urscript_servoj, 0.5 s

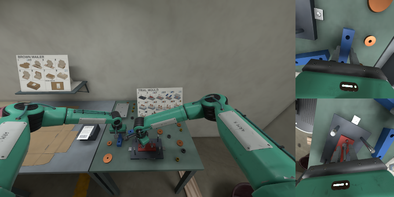R joints 85 9 -114 95 -98 66 -37, 502 36 65, 1 -1 -100, 81 58 0, 26. L joints 86 35 -119 93 84 -59 61, 584 206 33, 0 1 -100, -1 100 1, 30. Torso joints 713. Base. Camera 144 0 719, 81 -1 -59, -1 -100 0
servoj([1.4873, 0.1642, -1.9964, 1.6577, -1.7149, 1.1536, -0.6471]) # right
rq_move(195) # right
servoj([1.4954, 0.6162, -2.0787, 1.6195, 1.4603, -1.0296, 1.0599]) # left
rq_move(186) # left
set_torso([0.713])
set_base([0.000, 0.000, 0.0000])

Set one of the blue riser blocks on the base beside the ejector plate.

servoj([1.6533, 0.2741, -1.9215, 1.8147, -1.5846, 1.2438, -0.6608]) # right
servoj([1.5393, 0.6320, -2.0631, 1.6660, 1.4799, -1.0730, 1.0737]) # left
rq_move(254) # left
set_torso([0.716])
set_base([0.000, 0.000, 0.0002])
